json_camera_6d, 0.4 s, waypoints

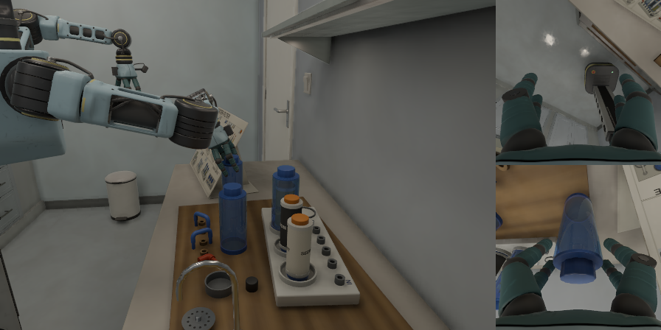R -52 2 1014, 43 86 27, 2 -31 95, 72, tips 19 -44 131, 19 43 131, -19 44 131, -19 -44 131. L -467 -258 1244, 0 95 31, 67 23 -70, 112, tips 19 66 131, 19 -66 131, -19 -66 131, -19 66 131. Base. Camera 470, 0 -95 -32
{"right": {"position": [-0.052, 0.002, 1.014], "rotation": [-0.904, 0.398, 0.153, 0.025, -0.310, 0.950], "gripper": 0.072, "thumb": [0.019, -0.044, 0.131], "index": [0.019, 0.043, 0.131], "middle": [-0.019, 0.044, 0.131], "ring": [-0.019, -0.044, 0.131]}, "left": {"position": [-0.467, -0.258, 1.244], "rotation": [0.742, -0.213, 0.636, 0.671, 0.230, -0.705], "gripper": 0.112, "thumb": [0.019, 0.066, 0.131], "index": [0.019, -0.066, 0.131], "middle": [-0.019, -0.066, 0.131], "ring": [-0.019, 0.066, 0.131]}, "base": [0.000, 0.000, 0.000]}

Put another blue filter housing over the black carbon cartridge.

{"right": {"position": [-0.053, 0.007, 1.015], "rotation": [-0.904, 0.398, 0.154, 0.024, -0.312, 0.950], "gripper": 0.057, "thumb": [0.019, -0.034, 0.131], "index": [0.019, 0.033, 0.131], "middle": [-0.019, 0.034, 0.131], "ring": [-0.019, -0.035, 0.131]}, "left": {"position": [-0.467, -0.258, 1.244], "rotation": [0.742, -0.213, 0.636, 0.671, 0.230, -0.705], "gripper": 0.112, "thumb": [0.019, 0.066, 0.131], "index": [0.019, -0.066, 0.131], "middle": [-0.019, -0.066, 0.131], "ring": [-0.019, 0.066, 0.131]}, "base": [0.000, 0.000, 0.000]}
